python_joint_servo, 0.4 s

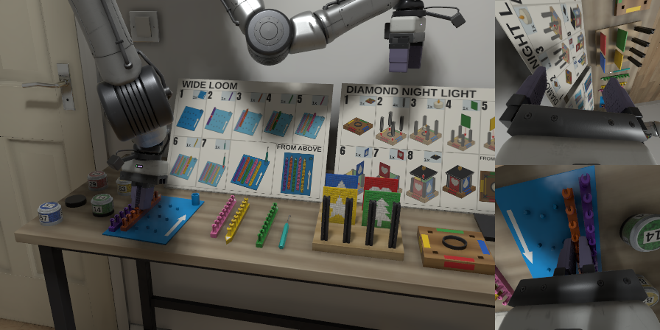R joints 20 0 -124 82 28 -89 26, 9 1 833, -1 -34 -94, -100 -3 2, 10. L joints 34 -13 25 89 -21 -114 140, 555 278 1130, 4 -8 -100, -27 -96 6, 94. Torso joints 706. Base. Camera 552 -832 1300, -30 88 -36, 95 32 -1
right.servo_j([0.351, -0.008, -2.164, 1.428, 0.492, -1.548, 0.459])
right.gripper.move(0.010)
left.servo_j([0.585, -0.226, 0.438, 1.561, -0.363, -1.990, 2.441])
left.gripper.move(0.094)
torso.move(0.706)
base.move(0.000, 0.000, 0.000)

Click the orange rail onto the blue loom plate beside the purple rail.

right.servo_j([0.348, -0.009, -2.165, 1.431, 0.483, -1.556, 0.465])
right.gripper.move(0.025)
left.servo_j([0.586, -0.226, 0.437, 1.564, -0.364, -1.994, 2.441])
torso.move(0.705)
